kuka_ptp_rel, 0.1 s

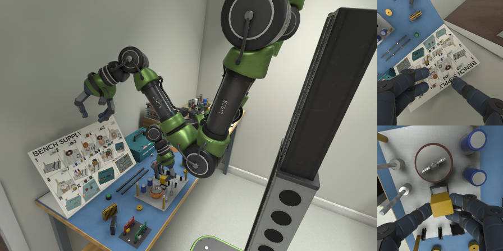R joints -36 14 63 24 -105 42, 385 43 870, 4 -3 -100, 99 -9 4, 17, tips 0 -17 143, 12 20 146, -12 14 144. L joints -2 5 134 -31 -87 -140, 535 270 1242, 37 4 -93, 64 71 29, 31, tips 0 25 145, 12 -23 146, -12 -23 146. Torso joints 828. Base. Camera -1 706 1556, 35 -82 -46, -89 -44 9

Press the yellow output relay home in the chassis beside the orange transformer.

R: PTP_REL {A1 -0.02, A2 0.08, A3 -0.11, A4 -0.03, A5 -0.05, A6 -0.05}
R: GRIP(1.5)
R: SET_thumb({thumb_x 0.0, thumb_y -3.3, thumb_z 3.3})
R: SET_index({index_x 0.0, index_y 2.3, index_z 1.6})
R: SET_middle({middle_x 0.0, middle_y 4.7, middle_z 3.3})
L: GRIP(30.6)
